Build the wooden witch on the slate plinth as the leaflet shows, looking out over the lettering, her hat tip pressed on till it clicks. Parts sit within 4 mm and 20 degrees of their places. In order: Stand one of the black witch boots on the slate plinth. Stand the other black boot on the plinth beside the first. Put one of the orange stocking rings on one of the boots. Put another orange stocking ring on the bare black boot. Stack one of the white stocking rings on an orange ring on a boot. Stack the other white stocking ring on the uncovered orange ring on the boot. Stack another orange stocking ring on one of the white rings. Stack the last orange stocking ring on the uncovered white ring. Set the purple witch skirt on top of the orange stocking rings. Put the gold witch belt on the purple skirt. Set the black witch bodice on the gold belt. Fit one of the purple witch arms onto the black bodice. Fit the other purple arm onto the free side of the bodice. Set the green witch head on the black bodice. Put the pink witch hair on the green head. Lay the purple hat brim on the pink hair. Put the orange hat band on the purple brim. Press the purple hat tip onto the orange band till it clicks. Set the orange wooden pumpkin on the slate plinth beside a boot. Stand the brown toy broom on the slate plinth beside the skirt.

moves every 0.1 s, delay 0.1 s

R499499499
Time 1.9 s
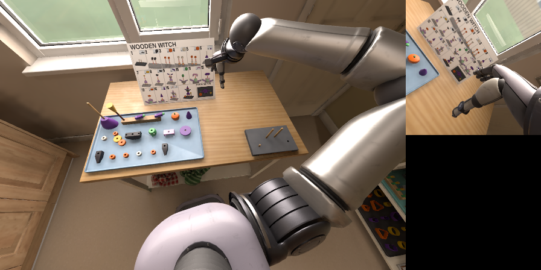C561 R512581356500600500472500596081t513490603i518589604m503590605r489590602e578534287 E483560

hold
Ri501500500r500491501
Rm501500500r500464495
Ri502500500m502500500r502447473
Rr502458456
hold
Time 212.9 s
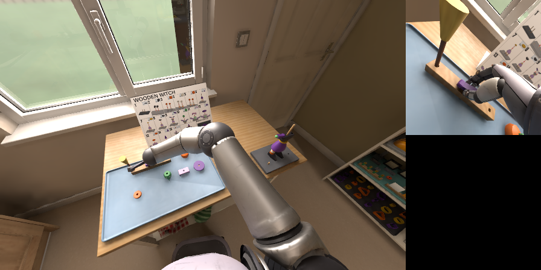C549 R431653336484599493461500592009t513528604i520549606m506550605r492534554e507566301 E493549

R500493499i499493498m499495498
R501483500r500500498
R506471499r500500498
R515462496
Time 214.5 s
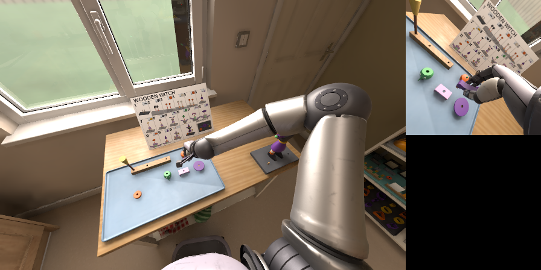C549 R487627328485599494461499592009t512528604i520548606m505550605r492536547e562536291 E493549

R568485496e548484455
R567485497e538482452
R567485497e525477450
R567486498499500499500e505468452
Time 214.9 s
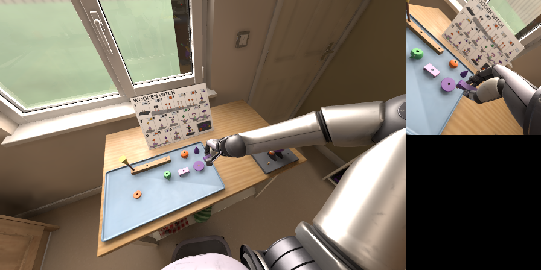C549 R510622327485599495461499592009t512528604i520548606m505550605r492536547e576531275 E493549

R567486498
R568485499501500498500
R570484500
R570484499
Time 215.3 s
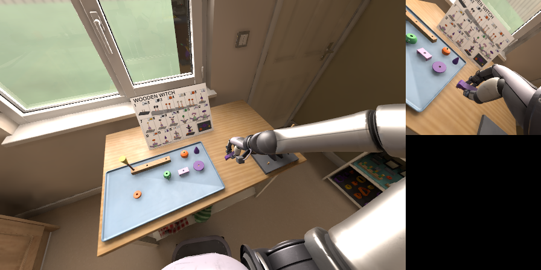C549 R533618326486599494461500592009t512528604i520548606m505550605r492536547e569518263 E493549

R571484499
R570486498e483492499
R570486499e483496509
R569487500e482501520
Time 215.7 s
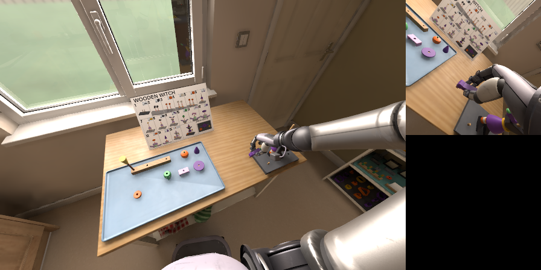C549 R557613326486599495461499592009t512528604i520548606m505550605r492536547e562514262 E493549

R568487502e485506528
R568487503500500498500e495512529
R568487504e509516523
R568488505e522519517
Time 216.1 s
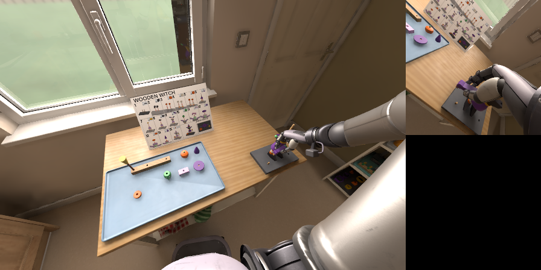C549 R581609326487599495461500592009t512528604i520548606m505550605r492536547e560517270 E493549

R568489507e530523514
R568490510e534528513
R561491518e533533515
R549493531501501499500
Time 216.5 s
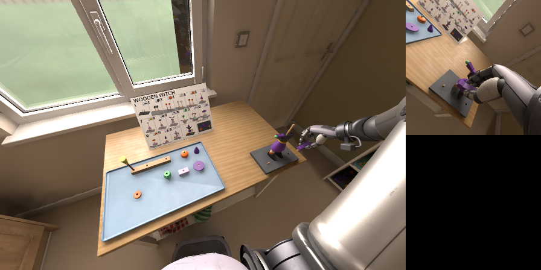C549 R604606329488599495461500592009t512528604i520548606m505550605r492536547e570526275 E493549

R527494545
R503496555
R485499557
R478503552
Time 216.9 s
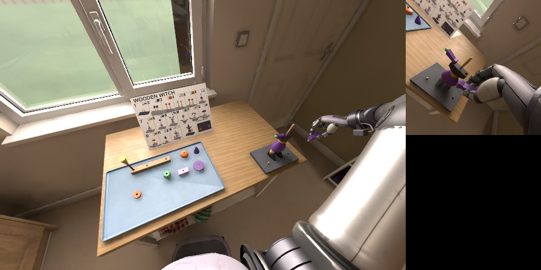C549 R612604344488599495461500592009t512528604i520548606m505550605r492536547e574537283 E493549

R481508539
R488513524
R495513511
hold
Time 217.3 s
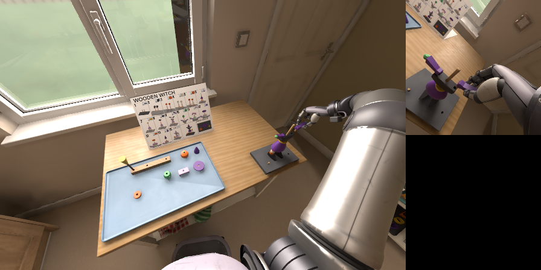C549 R607607356488599495462500592009t512528604i520548606m505550605r492536547e573543288 E493549

hold
hold
hold
hold
hold
